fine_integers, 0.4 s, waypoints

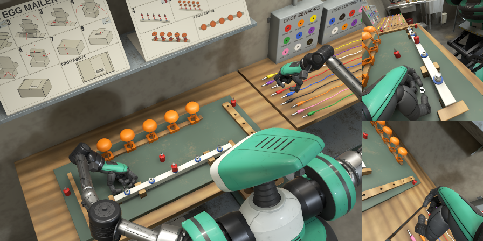R 531 -397 183, 1 1 -100, 90 43 1, 10, tips 17 30 106, 18 65 108, 6 44 74, -10 40 66, -21 39 60. L 541 301 17, -46 3 -89, 0 100 3, 12, tips 18 -28 107, 18 -65 107, 6 -43 75, -10 -40 66, -21 -39 60. Base. Camera -423 447 1306, 65 -27 -71, -46 -88 -9
53084,-39651,18305,-16797,-26531,-209,952,1724,2957,10605,1770,6462,10754,648,4356,7368,-972,4027,6596,-2094,3879,5981,54099,30101,1659,35,-26646,-424,1163,1776,-2770,10685,1780,-6535,10720,620,-4330,7460,-1006,-4008,6636,-2128,-3897,5986,0,0,0

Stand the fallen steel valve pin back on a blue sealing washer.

53054,-39692,18287,-16946,-26473,-234,966,1721,2951,10613,1822,6377,10750,646,4369,7353,-974,4021,6522,-2068,3873,5983,54096,30110,1594,1,-26668,-408,385,1776,-3270,10685,1832,-5905,10764,610,-4366,7389,-976,-4022,6657,-2143,-3878,5979,3,-61,-3
